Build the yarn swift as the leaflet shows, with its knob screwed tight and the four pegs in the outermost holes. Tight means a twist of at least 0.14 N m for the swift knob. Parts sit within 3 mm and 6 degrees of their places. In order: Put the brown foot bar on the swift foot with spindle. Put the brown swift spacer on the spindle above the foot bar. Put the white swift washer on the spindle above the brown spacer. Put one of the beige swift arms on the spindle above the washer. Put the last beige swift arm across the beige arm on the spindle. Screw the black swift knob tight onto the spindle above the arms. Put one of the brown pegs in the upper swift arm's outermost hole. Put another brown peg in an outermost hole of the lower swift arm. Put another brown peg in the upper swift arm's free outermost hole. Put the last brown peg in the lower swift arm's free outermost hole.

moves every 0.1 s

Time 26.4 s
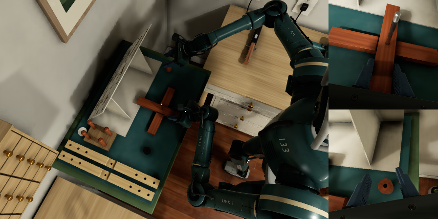C568 R491757416429571505507500600049e600701433 L498770355435571528540500592035e525743266

L505499496
L510499492
L514500490
L514501490500499499500
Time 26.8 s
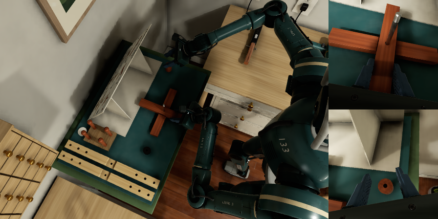C568 R491758416429571505507500600049e600701433 L501770352435571528540500592035e526745264

L512502492
L509503494
L507505495
L505506496
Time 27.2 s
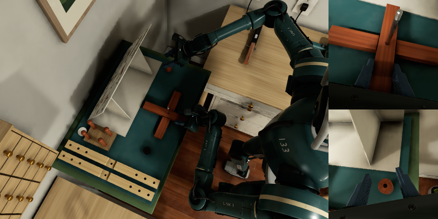C568 R491757416429571505507500600049e600701433 L505771349435571528539500592035e527746262

L503504498
hold
hold
hold
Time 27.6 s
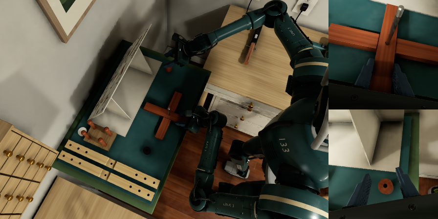C568 R491757416429571505507500600049e600701433 L506772349435571528539500592035e527747261

R502507499 L500501500500500500514
R504513497
R503516497
R501516499
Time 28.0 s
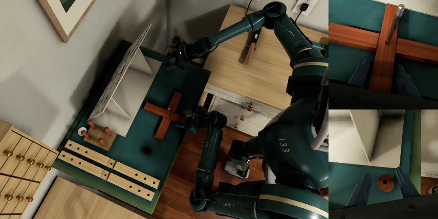C568 R492763415429571505507500600049e600703433 L506772349435571528539500592049e527747261

R500517500
R500516500 L501498500
R500515500 L503489498
R501513500500499500460 L506477497
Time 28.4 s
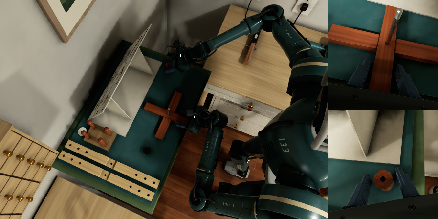C568 R492769415429571505507500600049e599706432 L507769348435571528539500592049e527746261

R500507500500499500460 L508468496
R500502500500500500460 L509464496
R500500500500500500463 L508469497
L505478497
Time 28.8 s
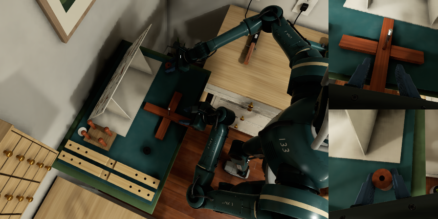C568 R492771415429571504506500600031e599707432 L511756347435571528540500592049e524743264

L502489498
hold
L500500501
hold
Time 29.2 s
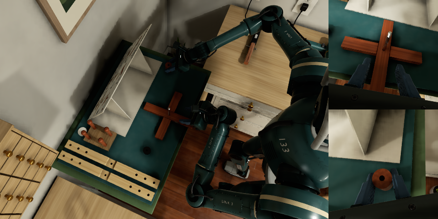C568 R492771415429571504506500600030e599707432 L511754347435571528540500592049e524742265

hold
hold
R500490500 L495499495503494497503
R500479498 L490498489506487494500
R498469489500498500500e500485502 L485498483510480490500e508511494
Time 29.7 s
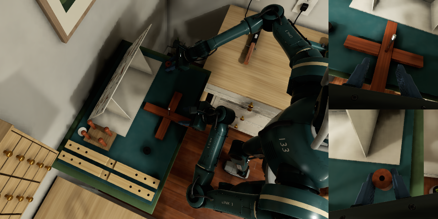C568 R492767415429571504506500600030e600705432 L509754345436572525532495595052e525743264

R496467476500494500500 L481497479513474488500e510513493
R495472463500491500500 L478497477515471486500
R494480453500488499500 L478497476515470486500
R493484448500487499500 L478498476514470486500
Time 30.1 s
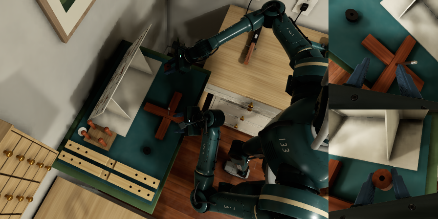C568 R491755401430571496495500600030e597700432 L501753335442579517490472595052e529748262

R493485447500487500500 L478497477514470486500
R494485447500487500500e480496494 L478496478514469487500
R494485448500487500500e477493492 L478496479513469488500e492494493
R494485448500487500500e476493491 L476496479513469488500e480484484
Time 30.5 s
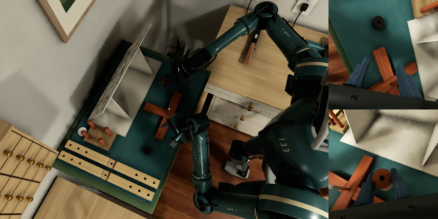C568 R489749379432571483476500597030e588699429 L492751326452587512445460573052e530749261

R494486449499488500500e475494490 L473496478512469489500e477481482
R495487455499489500500 L474496479511468490500e482484485
R496488462500490500500 L474495480511467490500e485484488
R496490471500492500500 L473495480510467490500e486484490
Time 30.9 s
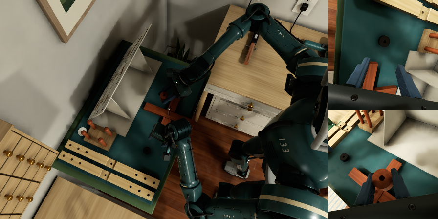C568 R488743359435571472460500592030e579696424 L481749316462592507413461532052e522742254

R497494479500495500500 L472496480509467491500e487484492
R499497489 L471496481508466491500e487484494
L471495481507465491500e487482496
L471495481505466492500e488481499
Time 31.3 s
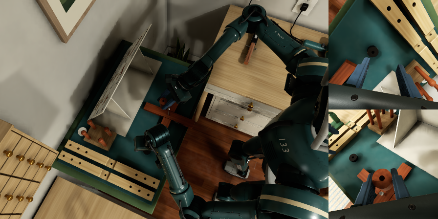C568 R487741354437571469456500590030e576695422 L469747308472596503405473481052e517735251

L470495482504466492500e488480502
L469496482504465492500e489480505
L469496483503465492500e488477505
L469496483503466492500e486470503
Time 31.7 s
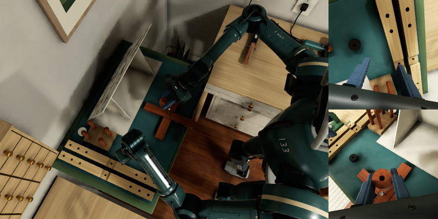C568 R487741354437571469456500590030e576695422 L457745300485599498424487436052e512726253

L469495483503466493500e487469504
L472495485502469493500e491471509
L476496488502473494500
L482497491502480496500
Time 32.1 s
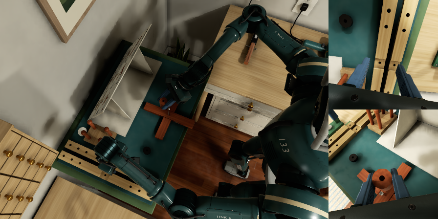C568 R487741354437571469456500590030e576695422 L445743293497600499460498409052e507713256

L488498494501486497500
L494499497500493499500
L498500499
hold
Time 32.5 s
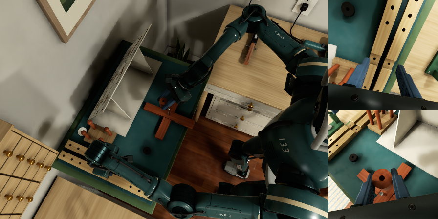C568 R487741354437571469456500590030e576695422 L442743291500600500472500404052e506709258

hold
R508502497
R516504495
R515508495
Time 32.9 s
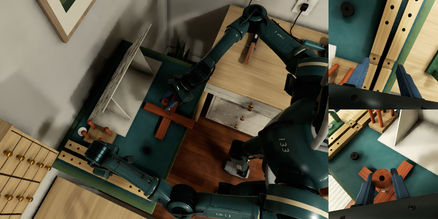C568 R490742353437571469457500590030e577696423 L442743291500600500472500404052e506710258

R509511497
R503508499499499500500
R501503500
hold
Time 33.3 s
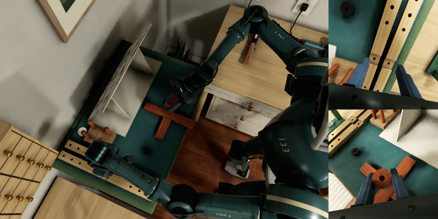C568 R492745352437571468456501590030e578698424 L442743291500600500472500404052e506710258

hold
hold
R500502500
R500505500
R500506500
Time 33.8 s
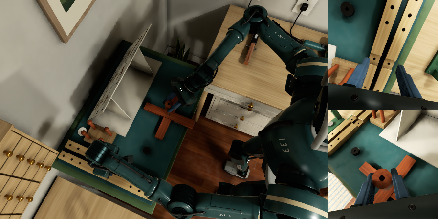C568 R493746352437571468456501590030e578699424 L442743291500600500472500404052e506710258

R500506500
R500506500
R500506500
R500506500
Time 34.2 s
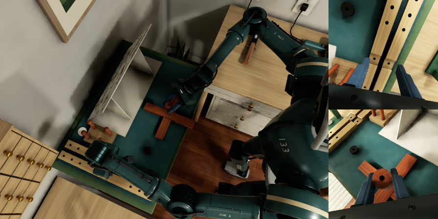C568 R493749352437571468456501590030e578700424 L442743291500600500472500404052e506710258

R500506500501501500500
R500506500
R500500500500500500500
hold
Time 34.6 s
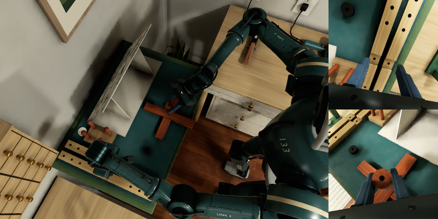C568 R493749352436570469456500590030e578701424 L442743291500600500472500404052e506710258

hold
hold
hold
hold
R499500500
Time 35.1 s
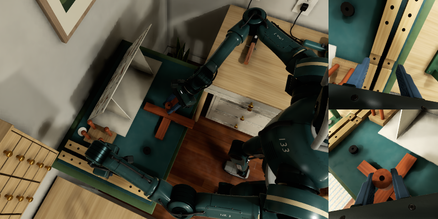C568 R493749352436571469456500590030e578701424 L442743291500600500472500404052e506710258

R498500501
R498501500
R501501498
R503501498
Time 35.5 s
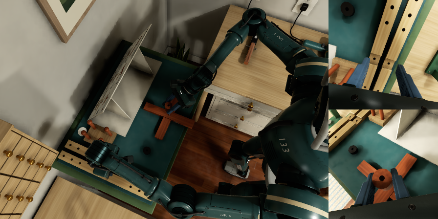C568 R492750352437571469456500590030e578701424 L442743291500600500472500404052e506710258

R501500502
R499501503
R498501500
R499501498
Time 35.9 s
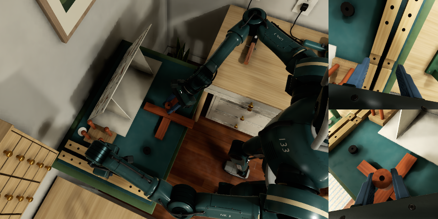C568 R492750352436571469456500590030e578701424 L442743291500600500472500404052e506710258

R502501499
R503501501
R499501502
R496501501
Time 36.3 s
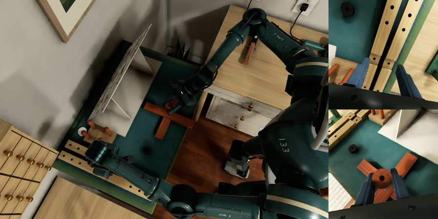C568 R493750352436570469456500590030e579702424 L442743291500600500472500404052e506710258

R498501500
R501501499
R502500499
hold
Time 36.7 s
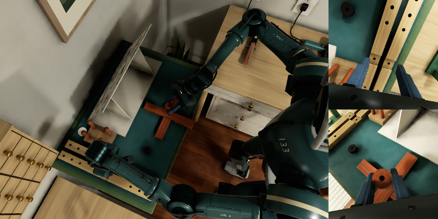C568 R493751352436571469456500590030e578702424 L442743291500600500472500404052e506710258

R500500500
hold
R500501500
R500503500
R500505500
R500506500
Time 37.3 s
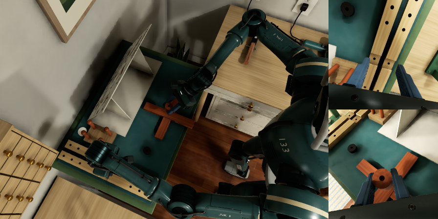C568 R493752352436571469456500590030e578702423 L442743291500600500472500404052e506710258

R500506500
R500506500
R500506500
R500506500
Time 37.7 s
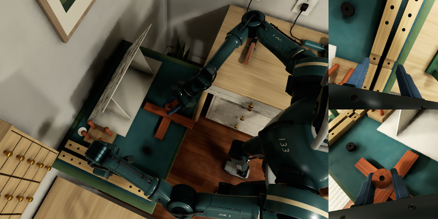C568 R493754352436571469456500590030e578704423 L442743291500600500472500404052e506710258

R500506500
R500506500
R500506500
R500506500
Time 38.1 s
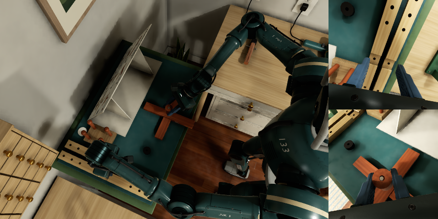C568 R493757352436571469456500590030e579705423 L442743291500600500472500404052e506710258

R500506500
R500506500
R500506500
R500506500
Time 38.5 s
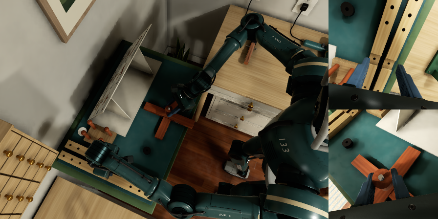C568 R493759352436571469456500590030e579707423 L442743291500600500472500404052e506710258

R500506500
R500506500
R500506500
R501506500
